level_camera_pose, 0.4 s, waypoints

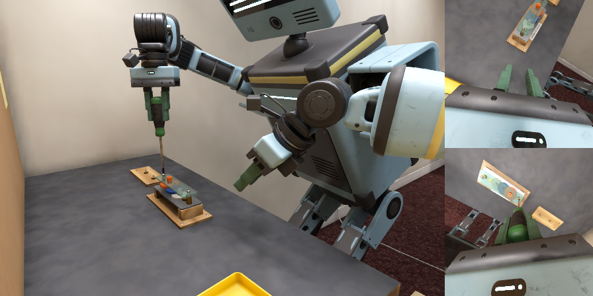R -165 94 700, 0 100 -1, -98 0 17, 29. L 42 196 497, -54 75 39, 58 -1 81, 30. Base. Camera 322, -1 25 97, 100 2 0
R459523425500600499402500517029 L510549374446575539558499581030 B500500500

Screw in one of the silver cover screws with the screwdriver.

R459523425501600499422500438001 L511549374
